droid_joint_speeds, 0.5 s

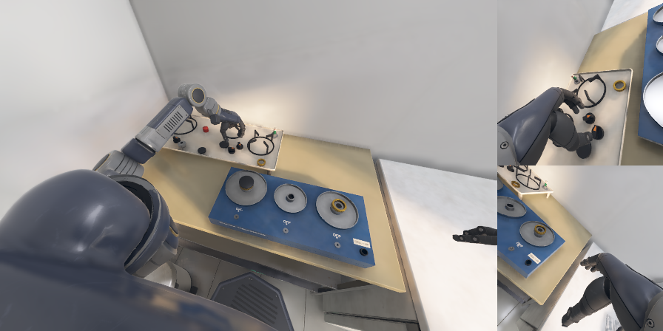R joints 86 57 -47 119 77 -103 -6, 368 -349 225, 0 0 -100, 94 34 0, 96, tips 15 -12 123, 21 106 124, 4 106 125, -13 107 122, -28 104 102. L joints 67 69 -67 81 81 -73 -26, 548 348 152, 2 -1 -100, -84 54 -2, 47, tips 15 -15 125, 24 -78 125, 6 -76 126, -10 -40 66, -22 -39 60. Torso joints 634. Base. Head 28 50. Camera 101 36 610, 57 30 -77, 47 -88 0

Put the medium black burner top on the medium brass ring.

[0.00, 0.00, 0.00, 0.00, 0.00, 0.00, 0.00, 0.00, 0.000, 0.000, 0.000, 0.000, 0.000, 0.000, 0.000, 0.000, 0.000, 0.000, 0.000, 0.000, 0.000, 0.000, 0.000, 0.01, -0.01, 0.07, -0.29, 0.02, 0.01, -0.21, 0.42, 0.000, 0.000, 0.000, 0.000, 0.000, 0.000, 0.000, 0.000, 0.000, 0.000, 0.000, 0.000, 0.000, 0.000, 0.000, 0.000, 0.000, 0.000, 0.000, 0.00, 0.00]
